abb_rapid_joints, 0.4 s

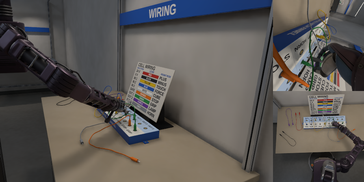R joints 50 49 -85 81 31 8 -39, 585 -166 101, 88 2 -47, -2 100 0, 2, tips 13 28 90, 17 48 92, 5 38 53, -9 36 47, -19 36 43. Torso joints 783. Base. Camera 169 -1108 481, 43 87 -25, 90 -44 3
MoveAbsJ [49.7,49.3,-84.5,81.2,30.9,7.8,-39.0], vmax, fine, tool0;
g_MoveTo 1.8;
Set_thumb [13.2,28.2,90.1];
Set_index [17.0,47.6,92.0];
Set_middle [5.4,37.5,52.6];
Set_ring [-9.0,36.2,46.8];
Set_little [-18.6,35.6,42.6];
Set_torso [782.6];
Set_base [0.0,0.0,0.0];

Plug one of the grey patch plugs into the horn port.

MoveAbsJ [48.3,48.4,-83.5,80.2,30.6,8.0,-39.8], vmax, fine, tool0;
g_MoveTo 0.0;
Set_thumb [14.8,37.3,86.1];
Set_index [17.4,38.3,86.6];
Set_middle [5.4,37.0,53.2];
Set_ring [-9.1,36.4,46.5];
Set_little [-18.3,35.7,42.7];
